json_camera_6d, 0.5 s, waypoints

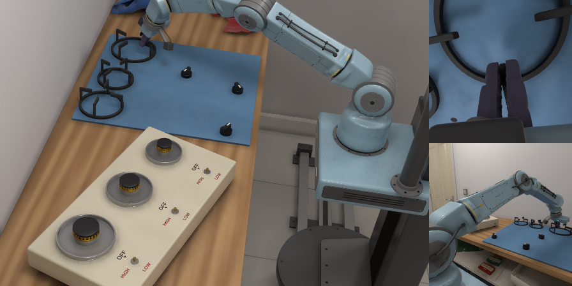R -230 -326 2226, -41 55 73, 56 -48 67, 6. Base. Camera 1252, 9 -76 -64
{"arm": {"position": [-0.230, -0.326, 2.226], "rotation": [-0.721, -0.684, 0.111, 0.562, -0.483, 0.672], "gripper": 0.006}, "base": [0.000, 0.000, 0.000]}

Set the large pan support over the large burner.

{"arm": {"position": [-0.225, -0.360, 2.174], "rotation": [-0.742, -0.665, 0.085, 0.528, -0.502, 0.685], "gripper": 0.000}, "base": [0.000, 0.000, 0.000]}
